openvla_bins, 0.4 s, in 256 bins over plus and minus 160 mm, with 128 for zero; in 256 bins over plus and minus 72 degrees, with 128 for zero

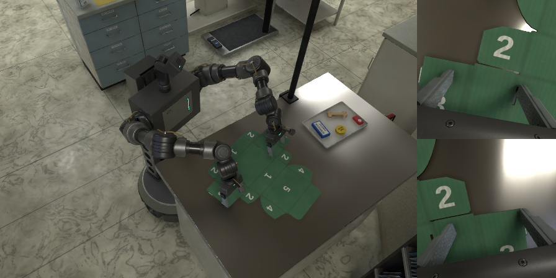R 118 266 1560, 20 71 67, -65 61 -45, 100. L 352 44 1726, 20 71 67, -65 61 -45, 99. Base. Camera 1423, -1 -60 -80

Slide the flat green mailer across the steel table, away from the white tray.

128 130 127 128 127 128 232 127 129 127 127 128 128 232 128 128 128
